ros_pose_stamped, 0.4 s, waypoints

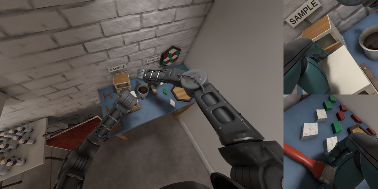R 622 -297 26, -5 0 -100, -6 -100 0, 48, tips 15 15 124, 24 78 125, 6 78 125, -10 40 66. L 527 -49 131, -1 0 -100, -100 1 1, 96, tips 15 10 124, 20 -104 125, 4 -101 126, -12 -102 122. Camera 220 -24 737, 44 -18 -88, -38 -93 0
right_pose: {position: {x: 0.6222, y: -0.2970, z: 0.0259}, orientation: {x: 0.999, y: -0.031, z: -0.024, w: 0.001}}
right_gripper: {position: 0.0475}
right_thumb: {thumb_x: 0.0150, thumb_y: 0.0154, thumb_z: 0.1242}
right_index: {index_x: 0.0236, index_y: 0.0778, index_z: 0.1252}
right_middle: {middle_x: 0.0059, middle_y: 0.0781, middle_z: 0.1250}
right_ring: {ring_x: -0.0100, ring_y: 0.0402, ring_z: 0.0659}
left_pose: {position: {x: 0.5272, y: -0.0493, z: 0.1314}, orientation: {x: 0.704, y: -0.710, z: -0.004, w: 0.002}}
left_gripper: {position: 0.0960}
left_thumb: {thumb_x: 0.0152, thumb_y: 0.0098, thumb_z: 0.1236}
left_index: {index_x: 0.0204, index_y: -0.1038, index_z: 0.1245}
left_middle: {middle_x: 0.0040, middle_y: -0.1009, middle_z: 0.1257}
left_ring: {ring_x: -0.0123, ring_y: -0.1017, ring_z: 0.1216}

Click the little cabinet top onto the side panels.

right_pose: {position: {x: 0.6213, y: -0.2966, z: 0.0192}, orientation: {x: 0.999, y: -0.031, z: -0.024, w: 0.001}}
right_thumb: {thumb_x: 0.0149, thumb_y: 0.0147, thumb_z: 0.1240}
right_index: {index_x: 0.0239, index_y: 0.0783, index_z: 0.1251}
right_middle: {middle_x: 0.0061, middle_y: 0.0787, middle_z: 0.1251}
right_ring: {ring_x: -0.0101, ring_y: 0.0398, ring_z: 0.0662}
left_pose: {position: {x: 0.5267, y: -0.0499, z: 0.1414}, orientation: {x: 0.704, y: -0.710, z: -0.005, w: 0.002}}
left_thumb: {thumb_x: 0.0152, thumb_y: 0.0133, thumb_z: 0.1227}
left_index: {index_x: 0.0209, index_y: -0.1075, index_z: 0.1235}
left_middle: {middle_x: 0.0041, middle_y: -0.1069, middle_z: 0.1249}
left_ring: {ring_x: -0.0123, ring_y: -0.1071, ring_z: 0.1216}
